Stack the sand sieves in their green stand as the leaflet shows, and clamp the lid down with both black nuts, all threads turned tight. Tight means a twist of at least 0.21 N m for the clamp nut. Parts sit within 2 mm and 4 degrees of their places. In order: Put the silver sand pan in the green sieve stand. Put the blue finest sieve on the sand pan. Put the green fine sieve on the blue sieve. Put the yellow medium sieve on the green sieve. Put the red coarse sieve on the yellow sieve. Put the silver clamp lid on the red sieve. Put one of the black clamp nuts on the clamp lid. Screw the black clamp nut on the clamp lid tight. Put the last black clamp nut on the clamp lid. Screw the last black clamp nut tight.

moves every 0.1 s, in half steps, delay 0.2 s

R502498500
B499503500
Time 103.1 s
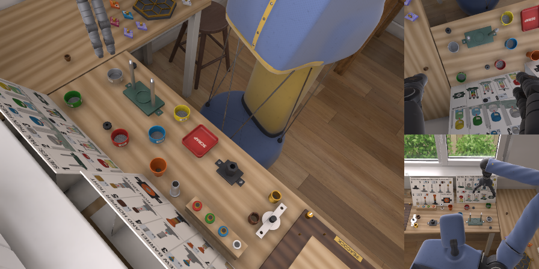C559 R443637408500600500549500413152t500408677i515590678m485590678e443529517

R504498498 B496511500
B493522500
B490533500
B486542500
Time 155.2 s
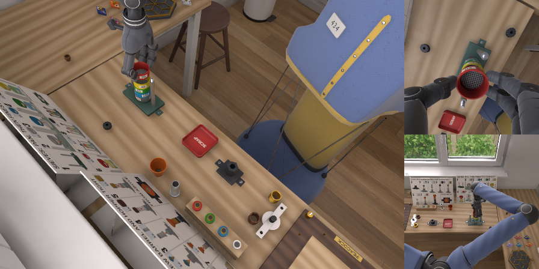C559 R469680413499600500539500592047t500465676i515534678m485534678e485561515

R504504500
R502512500
R502516500
R502514500
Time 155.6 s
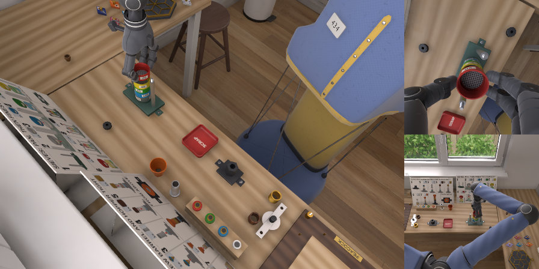C559 R469682413499600500539500592047t500465676i515534678m485534678e484562515

R504512500
R504510500
R502504498
hold
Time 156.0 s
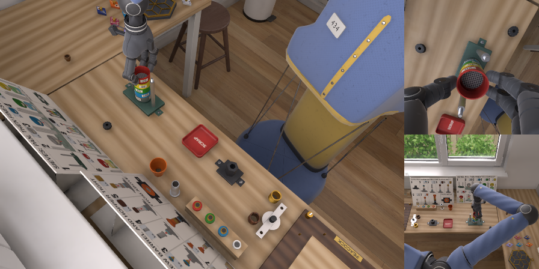C559 R469685414500600500539500592047t500465676i515534678m485534678e483564515

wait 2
Rt500511498i500492499m500491498
Rt500505499i500496499m500496499
Rt500499500i500501500m500501500
Rt500498500i500502500m500502500
Rt500497500i500503500m500503500
Rt500497500i500504500m500504500
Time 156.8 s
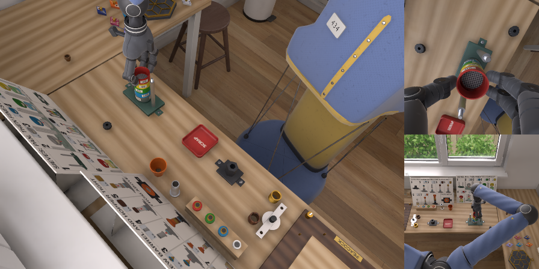C559 R469685413499600500539500592050t500463677i515536678m485536678e483564514

Rt500497500i500503500
Rm500502500
hold
Rt500499500
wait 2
R502486500
R504470498
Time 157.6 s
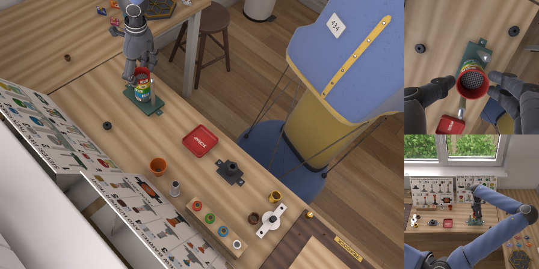C559 R469685413499600500539500592057t500460677i515539678m485539678e483564515

R509448493e512476501
R517434485t500504500i500496500m500496500e514466495
R537440465500504500500t500512500i500489500m500488500e508468477
R554456446500510498500t500512500i500488500m500488500e499474458
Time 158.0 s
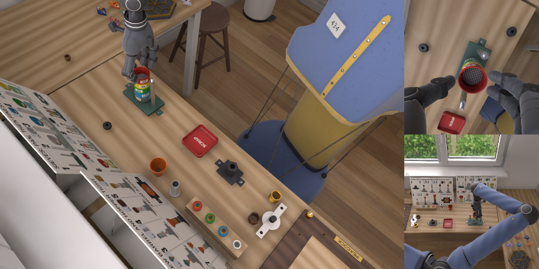C559 R470678413499600500540500592057t500460677i515539678m485539678e486558515

R565476435502520498500t500512500i500489500m500488500e493484441
R572490429500530500500t500510500i500489500m500489500e491490435
R574496428500536500500t500503499i500498499m500497499
R574496430500536500500t500502500i500498500m500497500
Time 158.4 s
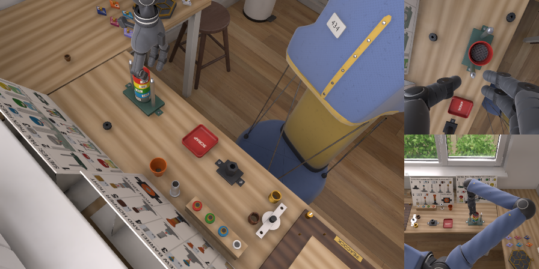C559 R484670399499600500553500585028t500474677i515525678m485525678e485553502

R574498430500536500500t500502500i500499500m500499500
R574498430498536500500t500507498i500495499m500495499e494500425
R574498430498536498500t500499500i500500501m500500501e498498424
R574498430500536498500t500504499i500498499m500497499e498502422
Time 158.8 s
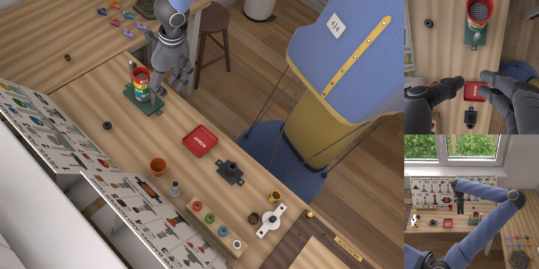C559 R498670385499600501572500569023t500477676i515523678m485522678e484552484

R572498427500536500500t500499502i500499501m500499501e500504418
R572498427498536500500t500502499i500498499m500498499e504504418
R574498430498536500500t500506498i500495499m500494498e506506418
R574498430498536500500t500499500i500499500m500500501e509508416
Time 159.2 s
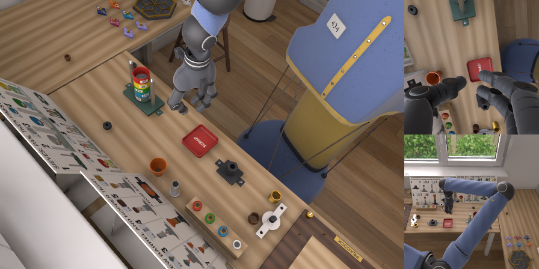C559 R513670369499600501588501547018t500480676i515521678m485520678e485551464

R574498428498536498500i500500501m500501501e513508415
R574498430500536498500
R574498430500536500500
R574498430498536500500
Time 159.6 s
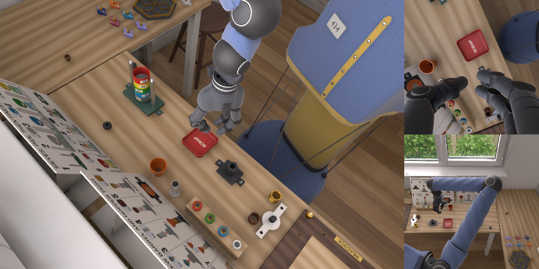C559 R529670353500600500598500520017t500480676i515519678m485519678e488551444

R572498429498536500500e531504416
R572500429500536500500e551474416
R574502430500536500500e553478418
R574504430498536500500e540504421
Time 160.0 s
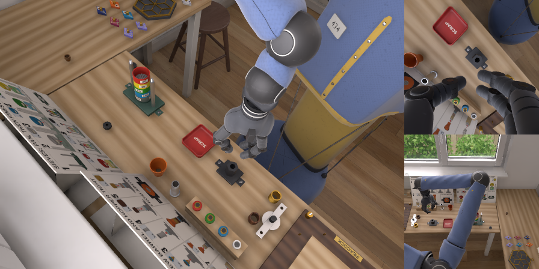C559 R547670335500600501599501489018t500479676i515520678m485519678e496550424

R572512431498536500500
R569524433498532500500
R567540435498520500500
R563554441e536544421
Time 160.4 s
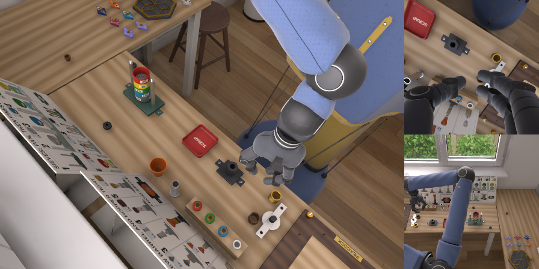C559 R562674320500600501593501462018t500479676i515520678m485519678e506553405

R552572450e532548430
R541584463
R526586478
R513578489e492572469
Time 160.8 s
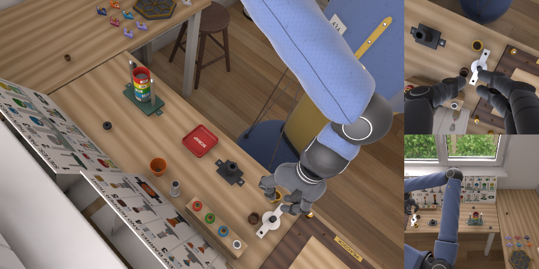C559 R573687309500600501591501459018t500479676i515520678m485519678e513564389

R506556498e489558483
R504534500e490536493
R502514502
hold
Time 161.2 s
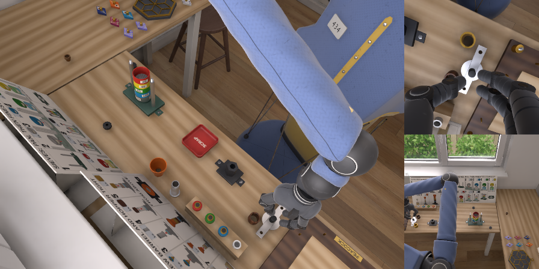C559 R575702307500600501591500460018t500479676i515520678m485519678e512575384

hold
hold
hold
hold
R500500502
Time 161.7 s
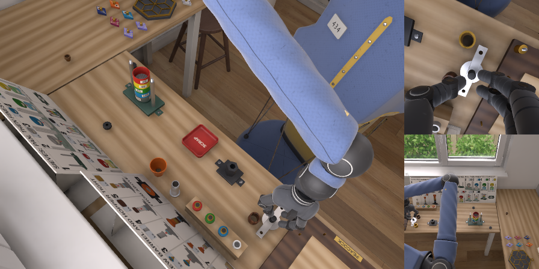C559 R575703307500600500592500460018t500479676i515520678m485519678e512575384

hold
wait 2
R502504500
R504512502
R504524502
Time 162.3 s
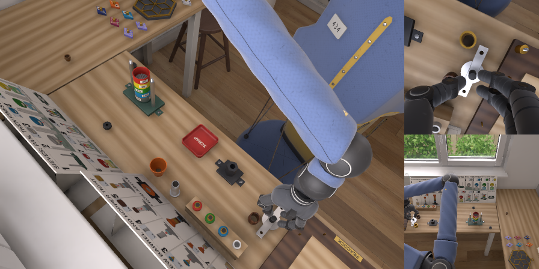C559 R575704307500600500592500460018t500479676i515520678m485519678e511576384

R502530500
R502524500
R502516500
hold
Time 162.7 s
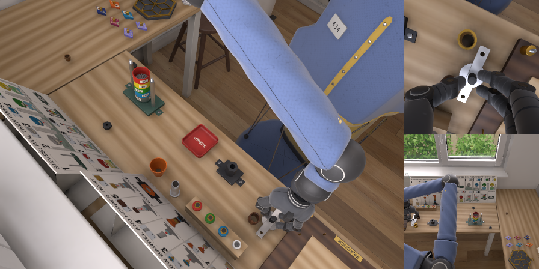C559 R575710307500600500592500460018t500479676i515520678m485519678e511580382

hold
Rt500503500i500496500m500495500
Rt500504500i500495500
Ri500495500m500495500
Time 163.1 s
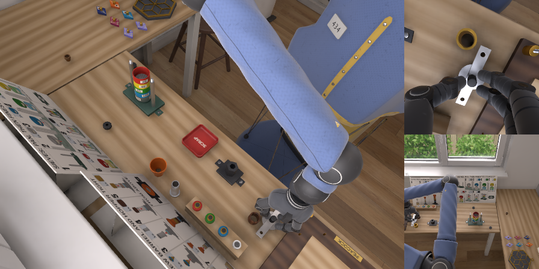C559 R575710307500600500592500460017t500479676i515519678m485519678e511581382

Rt500499500i500495500m500494500
Ri500495500m500495500
Ri500495500m500494500
Ri500499500m500497500
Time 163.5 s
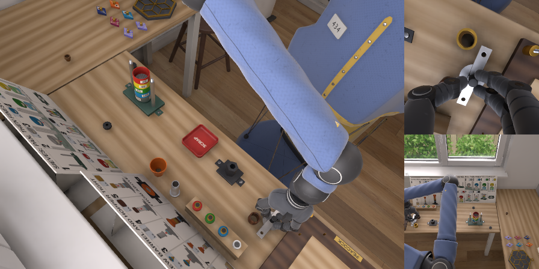C559 R575710307500600500592500460009t500480676i515513678m485512678e511581382

Rt500504499i500499499m500498499
Rt500507498i500497498m500497498
Rt500506498m500498498
Rm500497499
Rt500503499m500498499
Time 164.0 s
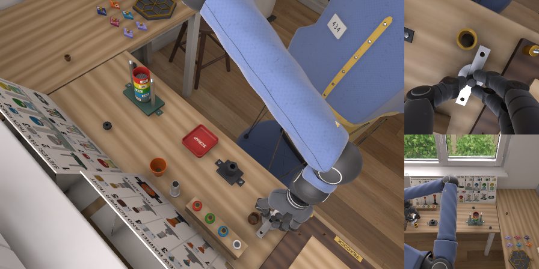C559 R575711307500600500592500460006t500482676i515512678m485509678e511581382

hold
hold
R502486502
R502472502
R502446500
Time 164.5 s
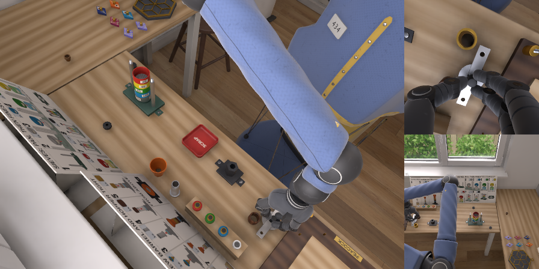C559 R575710307500600500592500460006t500482676i515512678m485509678e511580383

R500424500e505452516
R493406508t500504499e502440526
R489398515i500496499e495438538
R476402524t500505499m500497499e486440549
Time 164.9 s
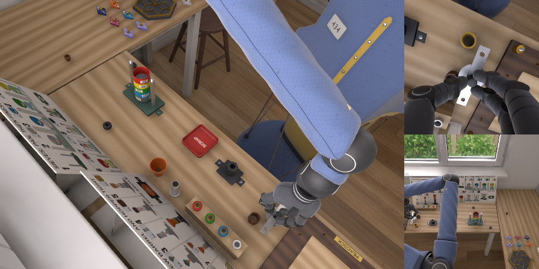C559 R575694308499600500592500460006t500482676i515512678m485509678e511570387

R465410533e479444559
R454420547502498500500t500505498i500495498
R445434556502494500500i500494498m500496499e470452576
R439452561502482500500e481430585
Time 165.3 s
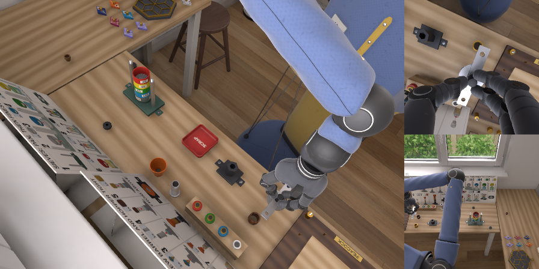C559 R567675315499600499592500460005t500483676i515512678m485509678e507557400

R435466565502470500500e485434587
R432478569502464500500e473462588
R430488571502464498500e465482588
R430494569502464498500e465488586
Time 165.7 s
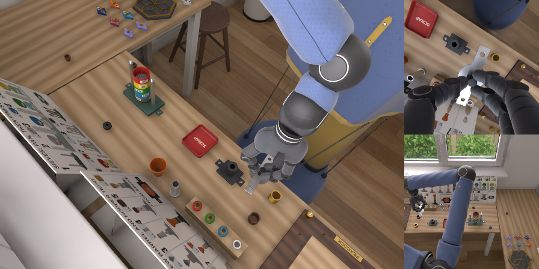C559 R551667332500600500599500483005t500482676i515511678m485509678e502544420

R430498569500464500500e467492584
R432498569500464502500e471494584
R432496571502464502500e475494584
R432496569502464500500e479496585
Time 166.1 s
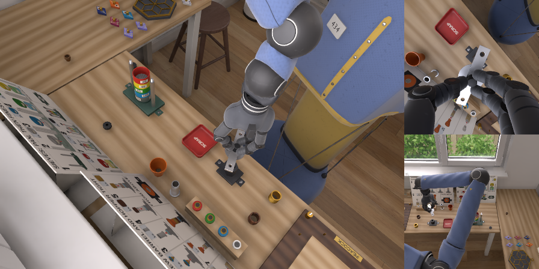C559 R535667348500600499599500511005t500482676i515511678m485509678e495542439

R432496569502464500500e481496585
R430498569502466502500e479504585
R430498569500466502500e475518586
R432498569500464500500
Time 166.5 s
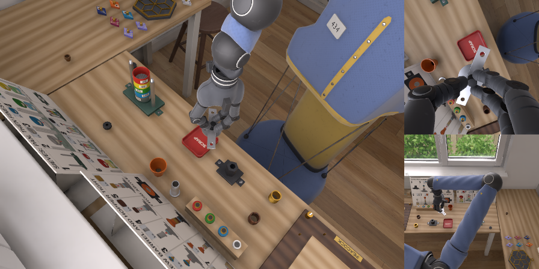C559 R519666363500600500593500537005t500482676i515511678m485509678e491541459

R432498571502464500500
R432496571502464502500
R433496567500464502500e500502580
R430496569502464502500e502502576
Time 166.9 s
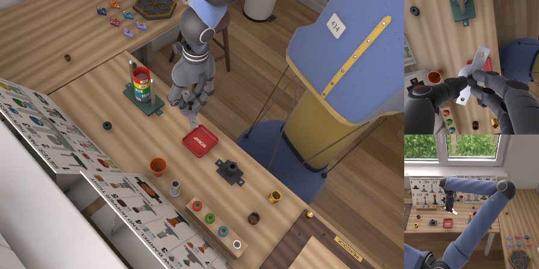C559 R505666378500600500581500559005t500482676i515511678m485509678e487544479

R430496569502464502500e502506574
R430496569500464500500e504508575
R432496571500464500500e506508573
R432498571502464502500e507510567
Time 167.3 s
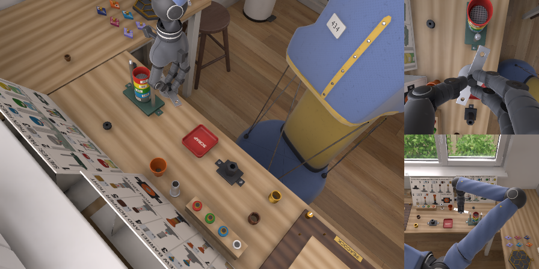C559 R487666395501600500558500581005t500482676i515511678m485509678e488545496

R433498567502466502500e507512563
R439502561502478502500e506514555
R448508554502490502500e503518544
R465514535e498518528
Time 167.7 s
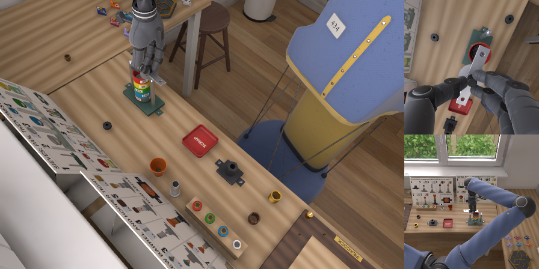C559 R473667410500600500540500591005t500482676i515511678m485509678e490547511

R485516517e495514512
R496506504500500502500e496508504
R502498500
hold
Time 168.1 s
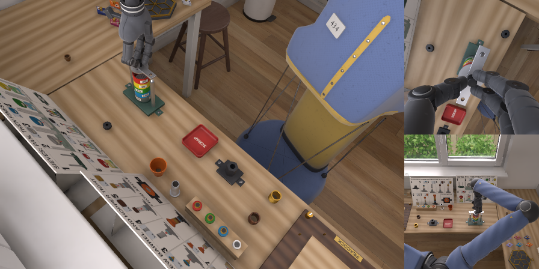C559 R469670414500600500540500592005t500482676i515511678m485509678e490550515

hold
hold
Rt500506498m500498499
R504496496
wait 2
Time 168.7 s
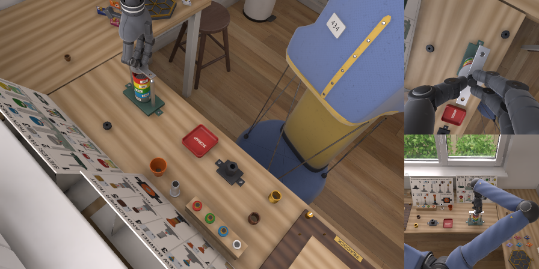C559 R469670414500600500540500592005t500482676i515511678m485509678e490550515

hold
R504498498
R506500498500502502500
R508504501502504502500
R508506501
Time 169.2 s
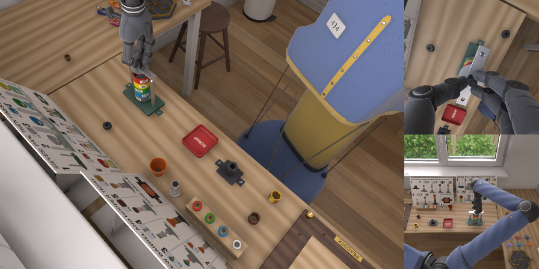C559 R469670413500600500540500592005t500483676i515511678m485509678e490550515

R506506498500502502500
R504508500
R502508500
R502508498
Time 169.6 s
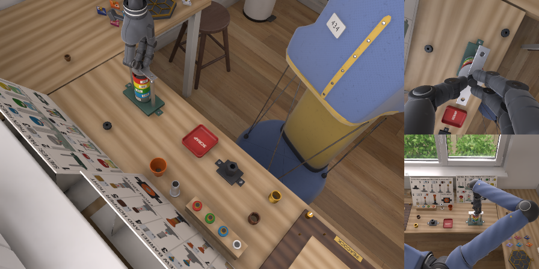C559 R470673414498600500542500591005t500483676i515511678m485509678e489551514

R502506498
R502506500
R502506500
R504506498
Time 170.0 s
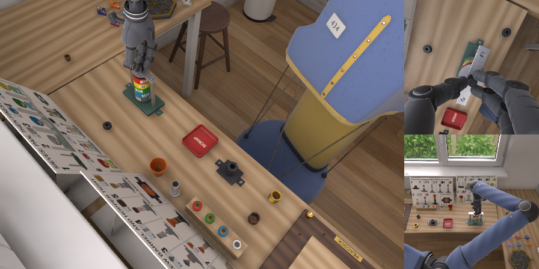C559 R470675414498600500542500591005t500483676i515511678m485509678e489552514

R504504498
hold
hold
Rt500503499i500497499m500499500
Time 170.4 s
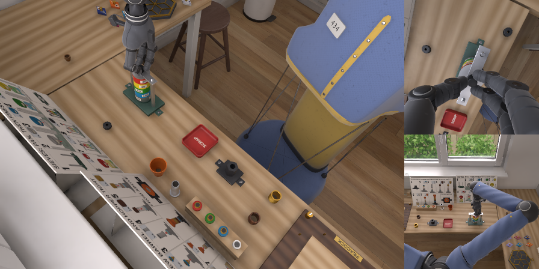C559 R470676413498600500542501591005t500483676i515511678m485509678e488553514

Rt500499500i500499500m500499500
Rt500498500i500502500m500502500
Rt500497500i500503500m500503500
Rt500497500i500505500m500505500
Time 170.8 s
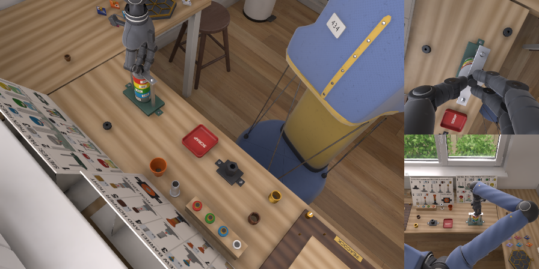C559 R470676413498600500542500591007t500481676i515511678m485509678e488553514

R502498500t500494500i500509500m500511500
Rt500496500
Rt500499500i500505500
Rt500502500
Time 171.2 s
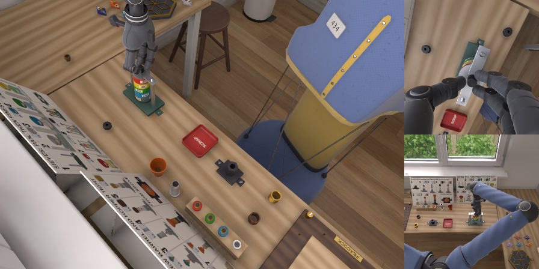C559 R470677414498600500542500591020t500476676i515519678m485518678e488553514

hold
hold
hold
R502486498
R502474498t500495500i500505500m500504500
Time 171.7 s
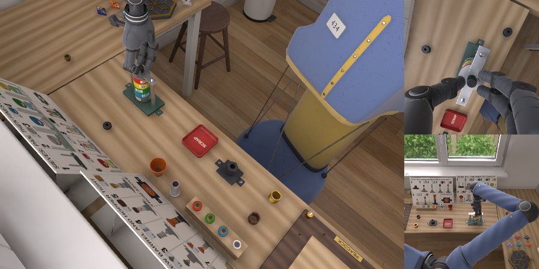C559 R470677414498600500542500591021t500478676i515521678m485521678e488553514

R499462492t500492500i500508500m500507500
R491458483500498500500i500507500m500507500e509478487
R477466466502484500500
R462478447502466500500
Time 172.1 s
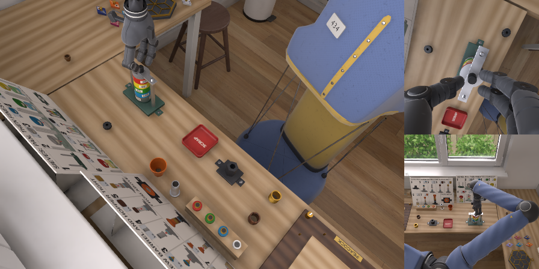C559 R469670412498600500541501591033t500471676i515527678m485526678e490549513

R455490436500450498500
R453500436500440498500
R454512440500436500500e477524438
R456520442498436500500e474532442
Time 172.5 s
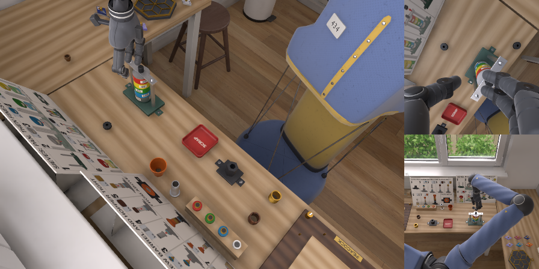C559 R459668399500600501507499600036t500470676i515528678m485528678e488546498

R460534447498438500500
R464546449498446502500e474540444
R469562455498468502500e465568457
R475574466
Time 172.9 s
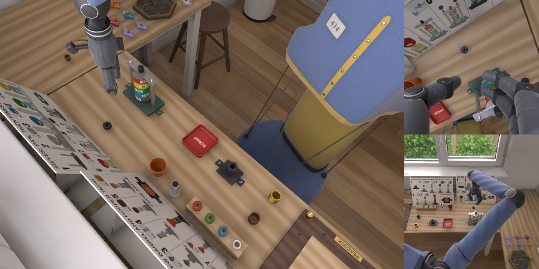C559 R449675387500600501462499592036t500470676i515528678m485528678e483553484

R482586477500498502500
R489588481
R495584488e473578490
R500574496e474580504
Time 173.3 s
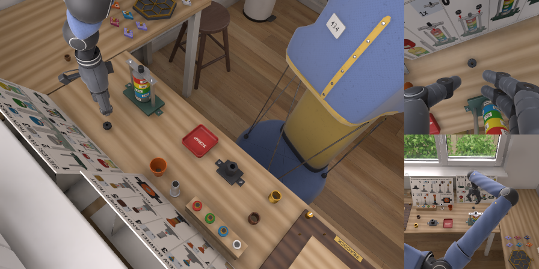C559 R444691381501600501456499590036t500470676i515528678m485528678e477566476

R502554502
R502530500
R504510500
R504502500
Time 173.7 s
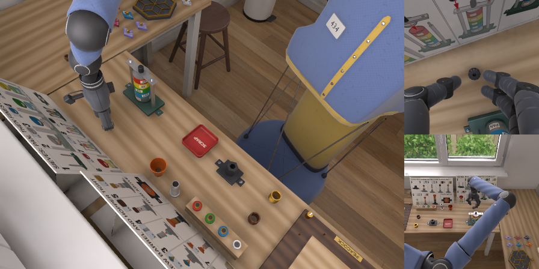C559 R443706380500600501457500590036t500470676i515528678m485528678e474577475

hold
hold
hold
hold
R502502500500490500500t500501500i500499500m500499500
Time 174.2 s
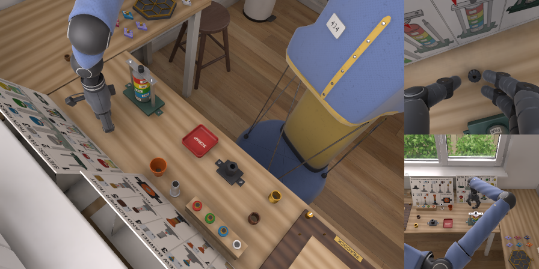C559 R443707380500600500457500590036t500470676i515528678m485528678e473577476

R500510502500482500500t500504499i500496499m500497499
R500518502500482500500t500501500i500499500m500499500
R502524500500488500500t500503499i500497499m500497499
R502522500t500499500i500499500m500501500
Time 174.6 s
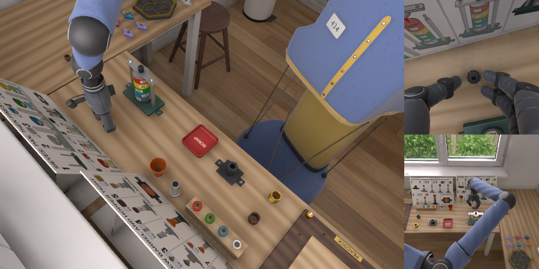C559 R443710381500600500448500585032t500472676i515526678m485527677e473578475

R502518500500498502500t500503500i500497500m500498500
R502508500t500505499i500496499m500497499
Ri500496499m500496499
Rt500499501i500502501m500500501
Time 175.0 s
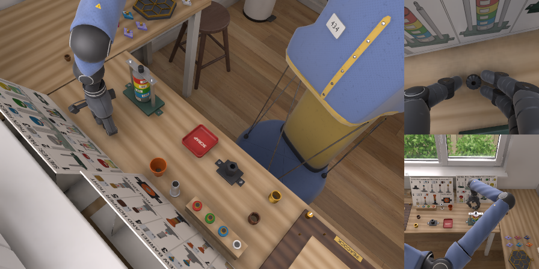C559 R443714381499600501446499584026t500475675i515523677m485525677e473581474

Rt500502501i500497501m500498501
Rm500498501
Rt500504500i500495500m500496500
Rt500504500i500495500m500496500
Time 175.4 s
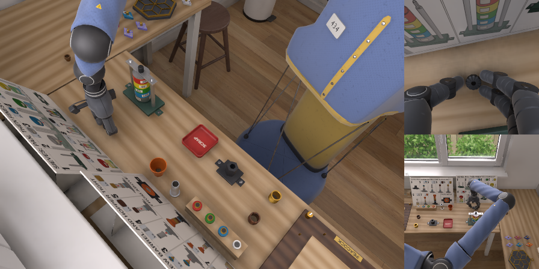C559 R443714381499600500446499584023t500477676i515522678m485523678e473581474

Rt500499500i500495500m500496500
Rt500499500i500499500m500499500
Rt500503499i500498499m500498499
Rt500508498i500497499m500497499
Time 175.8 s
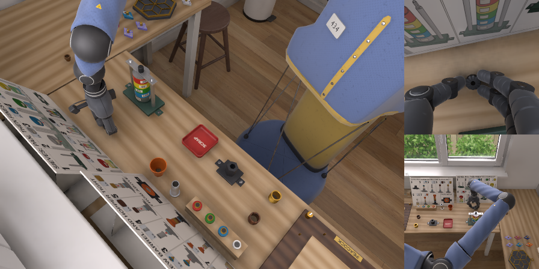C559 R443714381499600500446499584020t500477677i515518678m485521678e473581474

Ri500497498
Rt500507498i500495499m500495499
Ri500495498
hold
Rm500495498
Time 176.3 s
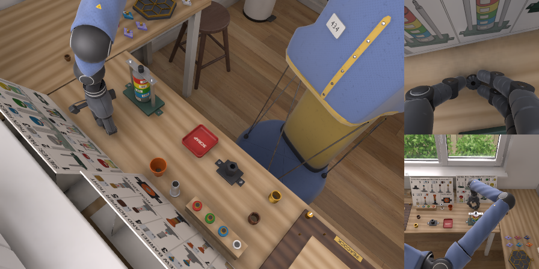C559 R443714381499600500446499584018t500479676i515518678m485521678e473581474

R502490500
R502480500
R502456500
R502430498
